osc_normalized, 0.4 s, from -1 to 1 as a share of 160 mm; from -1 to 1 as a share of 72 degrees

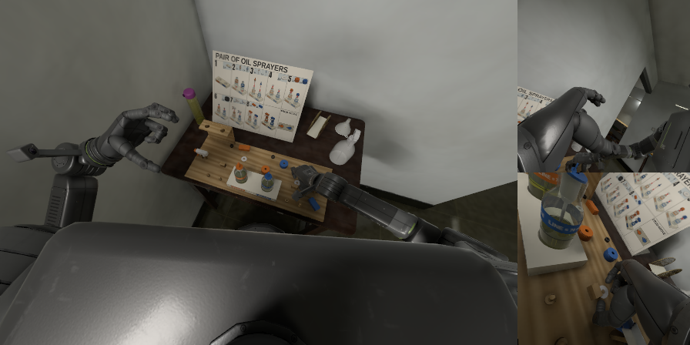R 345 -141 751, 1 0 -100, 90 43 1, 22, tips 16 21 106, 17 72 107, 6 43 74, -10 40 66, -22 39 60. L 240 205 1153, -32 -95 -1, -82 28 -50, 87, tips 15 4 124, 23 -97 126, 7 -98 126, -10 -40 66, -21 -39 59. Base. Head 4 64. Camera 54 5 1428, 44 3 -90, 6 -100 0

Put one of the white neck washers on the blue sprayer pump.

[0.001, 0.000, -0.008, 0.000, 0.000, 0.000, 0.64, 0.006, 0.035, -0.001, 0.000, -0.026, 0.000, 0.000, 0.000, 0.000, 0.000, 0.000, 0.000, 0.000, 0.000, 0.000, -0.002, 0.000, 0.000, 0.000, 0.000, 0.000, -0.80, 0.000, 0.000, 0.000, 0.000, 0.000, 0.000, 0.000, 0.000, 0.000, 0.000, 0.000, 0.000, 0.000, 0.000, 0.000, 0.000, 0.000, 0.000, 0.000, 0.000]
